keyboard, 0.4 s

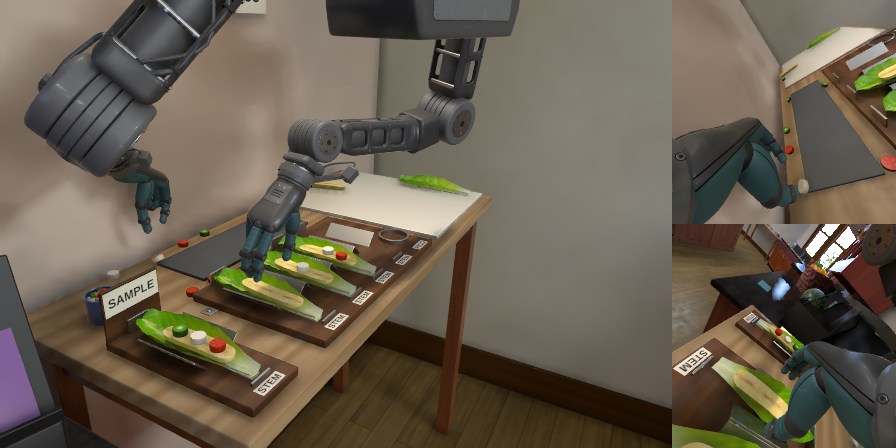R -101 392 810, -13 99 7, -54 -1 -84, 72, tips 15 6 125, 24 94 125, 7 92 125, -10 41 63. L -348 384 967, 0 100 0, -27 0 -96, 21, tips 15 -22 124, 16 -72 125, 6 -43 74, -10 -40 66. Base. Camera 479, 1 37 93, 100 -2 0

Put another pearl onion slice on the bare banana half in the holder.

R> d45 r10 w77 z13 index 0 -3 1 middle 0 -1 0 ring 0 -1 1 L> a4 f40 w5 i1 e4 j3
